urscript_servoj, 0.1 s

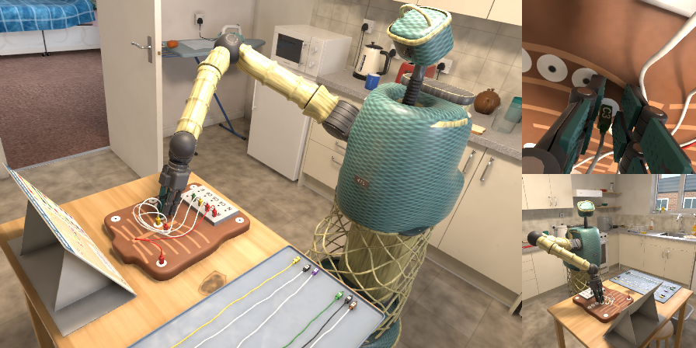R joints 131 55 32 110 -87 -49 42, 744 -377 62, 28 3 -96, -10 99 0, 19. Torso joints 514. Base. Camera 1241 535 846, -61 -60 -51, -75 65 12
servoj([2.2789, 0.9516, 0.5554, 1.9273, -1.5227, -0.8509, 0.7277])
rq_move(211)
set_torso([0.514])
set_base([0.000, 0.000, 0.0000])

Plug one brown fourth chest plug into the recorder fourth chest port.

servoj([2.2840, 0.9517, 0.5560, 1.9277, -1.5167, -0.8560, 0.7237])
rq_move(195)
set_base([0.000, 0.000, -0.0001])
